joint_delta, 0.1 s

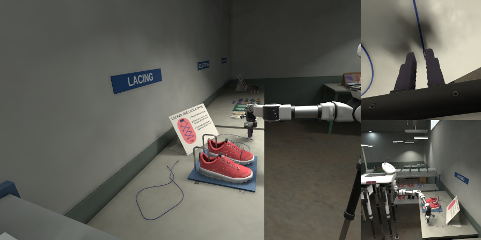R joints -2 86 100 78 92 80 128, 719 -356 37, 0 0 -100, -41 -91 0, 16. Torso joints 676. Base. Camera 659 1025 639, 40 -86 -32, -92 -39 -9

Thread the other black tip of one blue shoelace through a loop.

R503496503497503496499500 B500500500
